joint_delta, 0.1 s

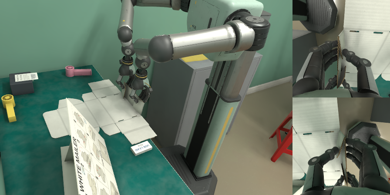R joints 81 42 -113 115 -67 -18 -31, 407 -203 874, 0 -1 -100, -98 -20 0, 16, tips 0 -16 142, 23 18 145, 0 18 145, -23 18 145. L joints 81 -1 -113 97 -68 -11 18, 374 -61 871, -1 -1 -100, 98 19 -1, 6, tips 0 11 144, 23 -13 146, 0 -13 146, -23 -13 146. Torso joints 839. Base. Camera 771 906 1622, -34 -75 -57, -93 34 12

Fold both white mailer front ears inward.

R495495500505499494510493t500505499i500497500m500497500r500497500 L500500500499500501499494t500495498i500505499m500503499r500502500 B500500500
